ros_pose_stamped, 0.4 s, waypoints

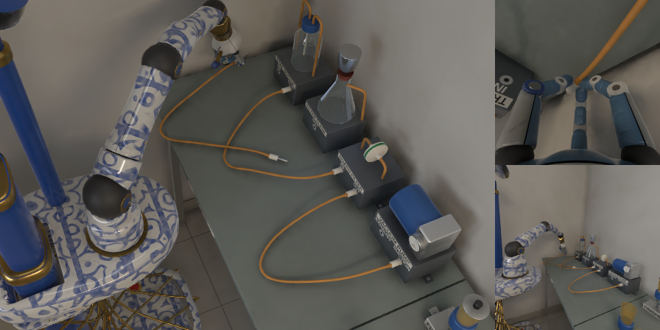R 582 444 61, 32 9 -94, -26 97 1, 8, tips 0 -16 146, 8 7 143, -3 9 143. Base. Camera 13 -806 1440, 26 51 -82, 91 -40 4
pose: {position: {x: 0.5823, y: 0.4437, z: 0.0615}, orientation: {x: -0.130, y: 0.977, z: 0.025, w: 0.166}}
gripper: {position: 0.0079}
thumb: {thumb_x: 0.0000, thumb_y: -0.0161, thumb_z: 0.1460}
index: {index_x: 0.0081, index_y: 0.0068, index_z: 0.1429}
middle: {middle_x: -0.0029, middle_y: 0.0088, middle_z: 0.1427}
base: {forward: 0.0000, left: 0.0000, turn_left: 0.000}

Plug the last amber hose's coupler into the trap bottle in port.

pose: {position: {x: 0.5820, y: 0.4440, z: 0.0616}, orientation: {x: -0.130, y: 0.977, z: 0.025, w: 0.166}}
gripper: {position: 0.0053}
thumb: {thumb_x: 0.0000, thumb_y: 0.0052, thumb_z: 0.1345}
index: {index_x: -0.0102, index_y: -0.0055, index_z: 0.1294}
middle: {middle_x: 0.0133, middle_y: -0.0073, middle_z: 0.1283}
base: {forward: -0.0005, left: 0.0052, turn_left: 0.000}
